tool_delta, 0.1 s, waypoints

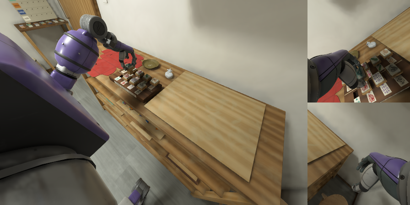R 571 279 15, 0 100 0, 52 0 86, 46, tips 15 16 124, 23 77 125, 6 77 125, -10 40 66. L -134 303 514, 0 100 0, -66 0 -75, 37, tips 15 -20 124, 24 -72 125, 7 -72 125, -10 -43 56. Base. Head 41 50. Camera 1230, 0 77 64, 100 0 0

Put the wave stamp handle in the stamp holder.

R501500500500500500499t499500500i500499500m500499500r500500500 L432508510499500501485t502480495i499511497m499509497r500500500 B500500500 E495500
